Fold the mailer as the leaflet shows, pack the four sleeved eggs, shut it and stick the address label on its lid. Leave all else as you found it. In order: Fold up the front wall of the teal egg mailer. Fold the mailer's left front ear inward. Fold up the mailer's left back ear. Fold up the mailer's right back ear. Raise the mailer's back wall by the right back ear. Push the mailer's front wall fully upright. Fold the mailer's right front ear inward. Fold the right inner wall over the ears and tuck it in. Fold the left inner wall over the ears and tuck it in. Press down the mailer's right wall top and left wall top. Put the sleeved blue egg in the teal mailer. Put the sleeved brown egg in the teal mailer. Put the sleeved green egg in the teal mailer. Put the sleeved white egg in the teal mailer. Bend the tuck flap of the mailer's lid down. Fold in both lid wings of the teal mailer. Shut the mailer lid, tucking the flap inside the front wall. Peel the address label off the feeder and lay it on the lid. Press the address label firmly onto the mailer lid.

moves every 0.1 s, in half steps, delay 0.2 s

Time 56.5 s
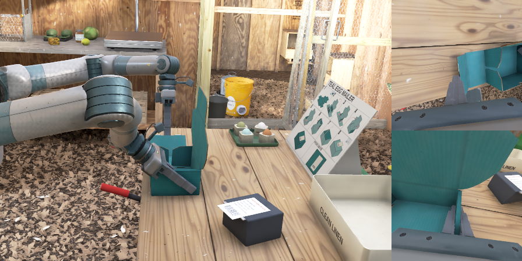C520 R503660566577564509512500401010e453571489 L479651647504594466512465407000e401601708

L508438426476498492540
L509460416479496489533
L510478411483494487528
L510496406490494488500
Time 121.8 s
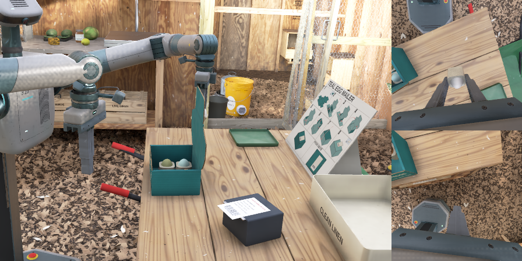C520 R434627519500600500472500404000e361563475 L504633661498600502515499599048e465580734

L408484402504488495500
L421488394505488492500
L435490385502490489500e524464402
L448494379500490486500
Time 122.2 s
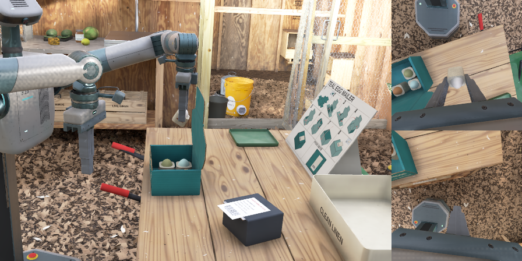C520 R434627519500600500472500404000e361563475 L488630645501600505508495600048e468575724

L463494374500490481500
L476496371499490477500
L488498368500490474500
L497502367498490471500
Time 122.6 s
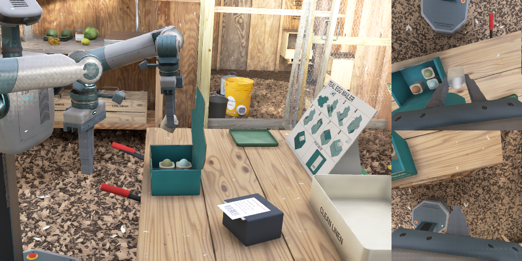C520 R434627519500600500472500404000e361563475 L481630624510599506501493600048e472569704

L504502367496490467500
L508502367496490464500
L512500369494490461500e478478365
L512504377494492461500
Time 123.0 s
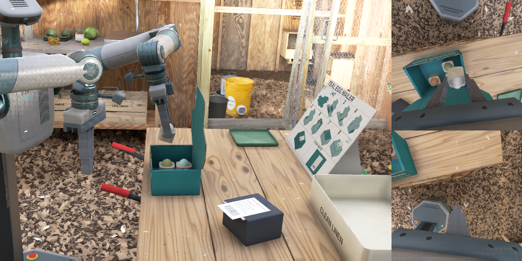C520 R434627518500600500472500404000e361563475 L482630600528596507494494600048e471565680

L510510399494494464500
L508516426495496473500
L506512461497498483500
L502506485497500492500
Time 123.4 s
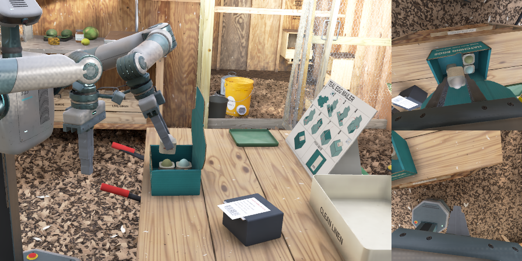C520 R434627518500600500472500404000e361563475 L483632581546588507489498599048e467563660

hold
hold
hold
hold
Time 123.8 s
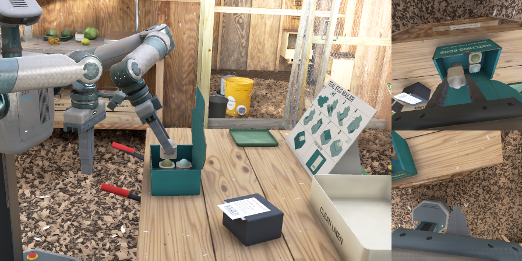C520 R434627519500600500472500404000e361563475 L484633579549587506489500599048e466563658

L499498503
hold
L502500506
hold
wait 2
